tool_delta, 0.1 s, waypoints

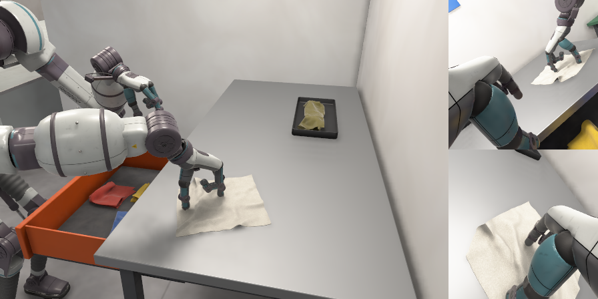R -56 555 838, 0 100 -1, 84 0 55, 59, tips 21 4 153, 21 112 155, 9 54 93. L -247 441 1150, 36 91 -22, -78 42 46, 48, tips 21 -11 153, 21 -105 155, 9 -54 93. Base. Camera 1435, 0 44 90, 100 0 0

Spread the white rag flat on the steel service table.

R519492504502501499499t500500500i501497500m500500500 L499504501501501500501t500501500i500500500m500499500 B501500500
